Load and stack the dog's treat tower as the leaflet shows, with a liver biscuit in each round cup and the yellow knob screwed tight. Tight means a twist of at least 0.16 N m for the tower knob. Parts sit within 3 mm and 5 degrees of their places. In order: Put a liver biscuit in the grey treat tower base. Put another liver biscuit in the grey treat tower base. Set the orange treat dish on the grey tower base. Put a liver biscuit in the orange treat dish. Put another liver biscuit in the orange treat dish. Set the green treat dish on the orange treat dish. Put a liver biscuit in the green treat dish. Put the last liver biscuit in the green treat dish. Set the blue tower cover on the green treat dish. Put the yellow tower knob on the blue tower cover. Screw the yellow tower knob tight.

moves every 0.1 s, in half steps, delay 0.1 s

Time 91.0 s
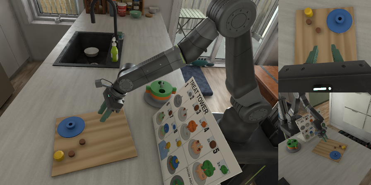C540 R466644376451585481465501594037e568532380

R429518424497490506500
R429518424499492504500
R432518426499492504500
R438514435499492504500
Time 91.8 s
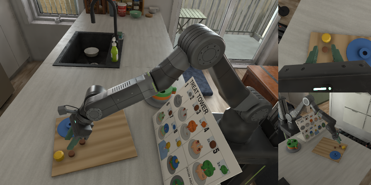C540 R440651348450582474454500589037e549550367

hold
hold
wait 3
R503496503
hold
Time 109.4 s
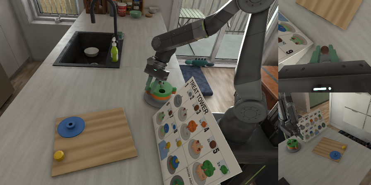C540 R524639422471589464421499562023e592521402

R572484555501492499500
R562488546500494497500
R543490533501496499500
R527492521501496499500
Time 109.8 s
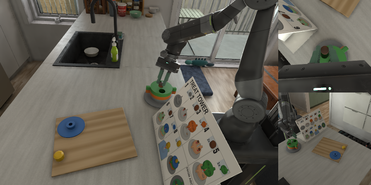C540 R538636433474589463418500558023e599520405

R513496510
hold
hold
hold
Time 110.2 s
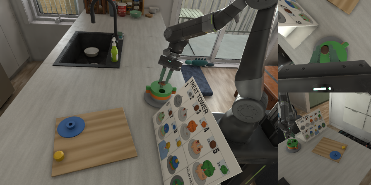C540 R540636435475589463418500557023e601519405

R501500499
hold
R501500496
hold
R500500497
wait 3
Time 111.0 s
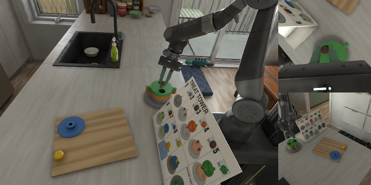C540 R540636435475589463418500557023e601519405

R501518499
R501538499
R500550500
R501552501
R503544500
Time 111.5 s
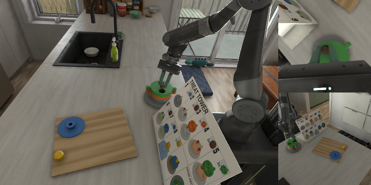C540 R540643435475589462418500557023e596521409

R501530499
R501514499
R503502497500500500510
R503498497500500500508
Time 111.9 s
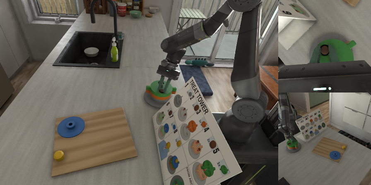C540 R540650435475589463418500557023e592524412

hold
hold
hold
hold
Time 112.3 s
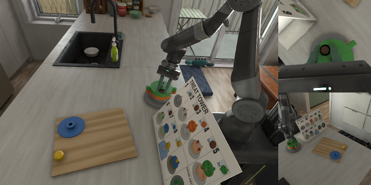C540 R541650435475589462418500557031e592524412

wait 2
R499482499
R493466496500502503500
R467464482500508503500
R437476467497512503500
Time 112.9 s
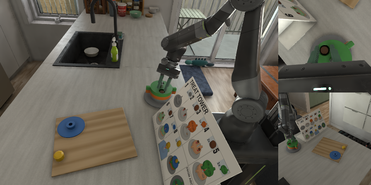C540 R540647435474589463418500557031e594522410

R416490458497516503500
R407502455497518506500
R404506455497520506500
R404506455497520506500
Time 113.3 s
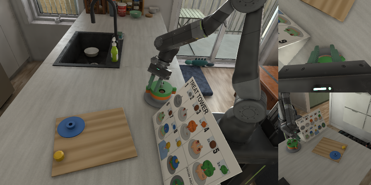C540 R523644427468588465425499566031e590523406

R406506454497520506500
R406506454497520506500
R407506455497520506500
R406508457497520506500
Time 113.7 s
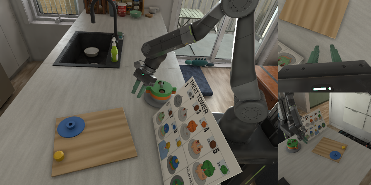C540 R502646417460586468435498576031e580526402

R406508457497518506500
R406506457497518506500
R406506457497520506500
R407506455497520506525
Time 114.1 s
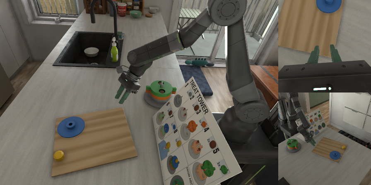C540 R482647408453584472447498585031e570531398

R407506455497520506500
R406506457496520507500
R406506457496520507500
R407506458497520506500
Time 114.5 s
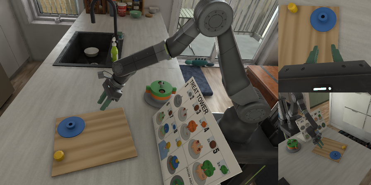C540 R461649398447582478460499592047e559538392

R407506458497520506500
R409506459497518506500
R419506463499516504500
R432504470499514504500
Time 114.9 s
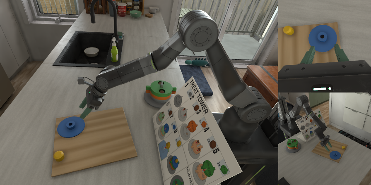C540 R441651389441579484473500596056e549548384

R451502478499512504500
R470500488499508504500
R487498493
hold
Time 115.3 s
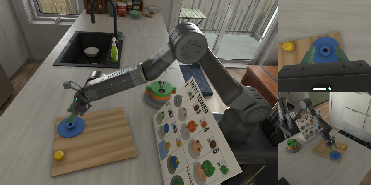C540 R429652384439578488482500598056e543555380

hold
R501500501
R501502501
R501516501
R501534501
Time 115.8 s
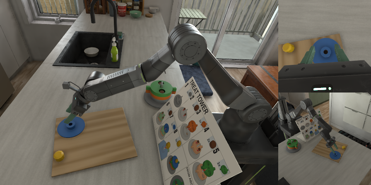C540 R428652384438578488482500598056e542555380

R501554501
R503560500
R503550500
R503530500
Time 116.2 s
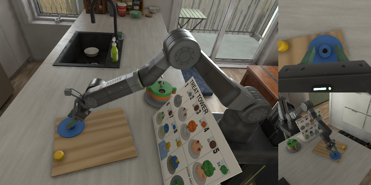C540 R428662384438578488482500598056e539560380

R503514500
hold
hold
R503498500500500500460
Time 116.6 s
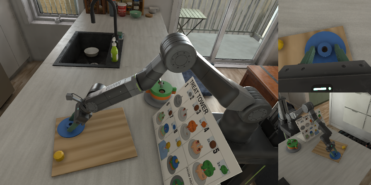C540 R428667384438578488482500598056e537563380

R501498501500500500460
R501498501500500500460
R501498499500500500460
R501498499500500500490
R503498500500500500490
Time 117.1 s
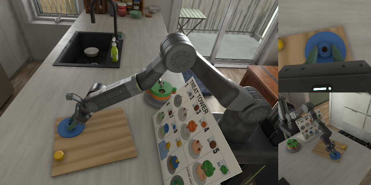C540 R428667384438578488482500598039e537563380

R501498501500500500490
hold
hold
hold
R503498500
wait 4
R501496501
hold
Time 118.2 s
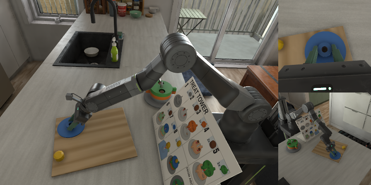C540 R428667384438578488482500598039e537563380

hold
hold
R503478500
R509458503
R531440519500502500500
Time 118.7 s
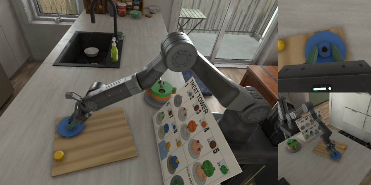C540 R428664384438578488482500598039e538562380

R556438537500504500500
R576446548500504500500
R587462556500504500500
R590470559500504500500
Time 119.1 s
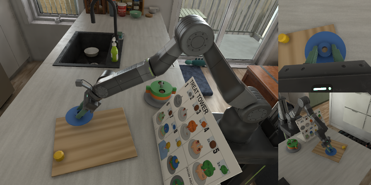C540 R441652392438577490484500599039e547549383

R592470560501504499500
R592470560501504499500
R593470559499504499500
R593472559499504499500
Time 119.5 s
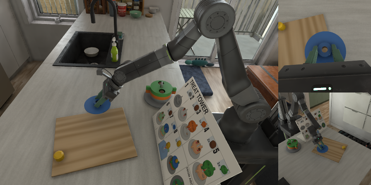C540 R461646405437577492487500599039e561537389

R594474558500504500500
R594476558500506500500
R596476556501506499500
R596478553501504499500
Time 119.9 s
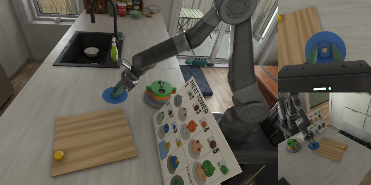C540 R481641418437577494491500600039e575528395

R597480552500504500500
R600484552500504500500
R601484550501504499500
R601486548500506497500
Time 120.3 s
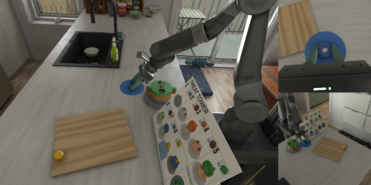C540 R502637429437577496494500600039e590521398

R601488548
R603492546500504500500
R601494545500504500500
R593496539500504500500
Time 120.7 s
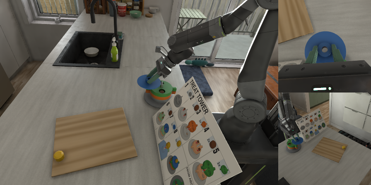C540 R524634439437577498497500600039e604518399

R580496532500504500500
R558498523501504499500
R538500515
R519502507
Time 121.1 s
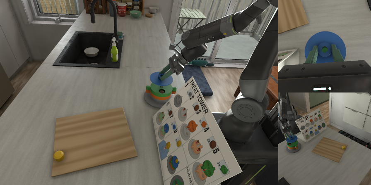C540 R539634445437577500500500600039e613516398

hold
hold
hold
hold
hold
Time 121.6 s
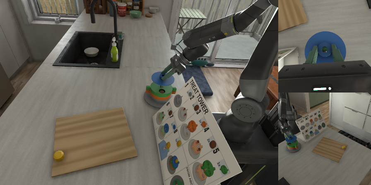C540 R540634446437578500500500600039e614516398

hold
R499500499
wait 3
R501516496
R501532496
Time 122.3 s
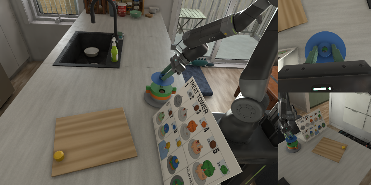C540 R540634446437578500500500600039e613516398

R501538499
R501534499
R503526497
R501518499
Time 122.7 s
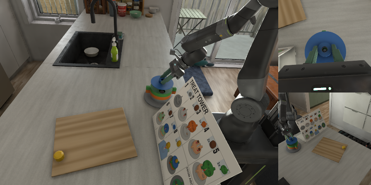C540 R540642446437578500500500600039e608517403

R501508499
hold
hold
hold
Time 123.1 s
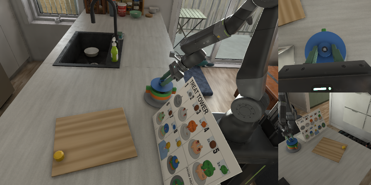C540 R540644446437578500500500600039e606518405

R500508497
R500518497
R501520499
R501514499
R501508499
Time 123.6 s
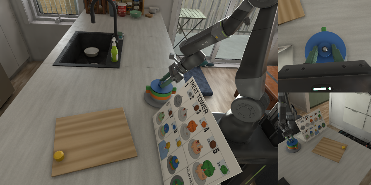C540 R540647446437578500500500600039e604519408

R501502499500500500512
hold
R499500499500500500500
hold
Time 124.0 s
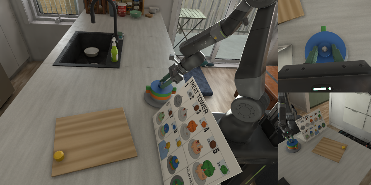C540 R540648446437578500500500600039e604519409

hold
R501498499
hold
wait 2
R500480497
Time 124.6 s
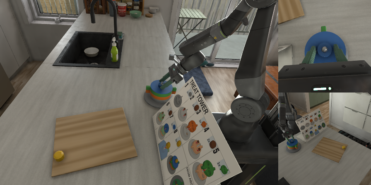C540 R540648446437578500500500600051e603520409

R494464492
R470462471500494500500
R441472449500488500500
R421484435500486500500
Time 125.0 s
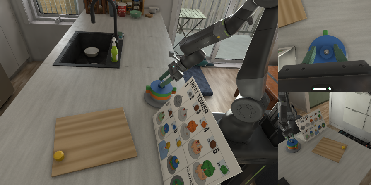C540 R538643443437578499498500600051e606518404

R417494431500484500500
R415500429500484500500
R415498429500484500500
R418498429500484500500
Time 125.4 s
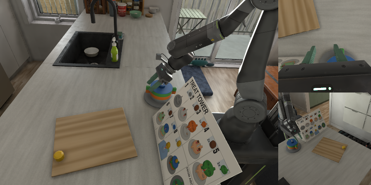C540 R520641429438578492487500599051e600519400

R418498429500484500500
R418500429500484500500
R418500429500486500500
R418502429500490500500
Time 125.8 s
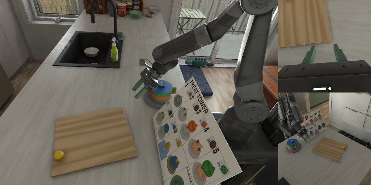C540 R502641414440579485475500597051e590521396

R419502428500492500500
R419504428500492500500
R421504429
R422506428
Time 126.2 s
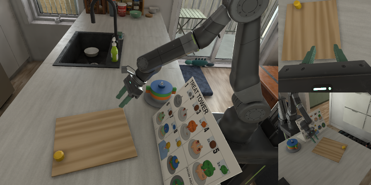C540 R483642399442579481469500595051e578526390

R424508426
R424508426499502501500
R424510426500506500500
R425512428500510500500
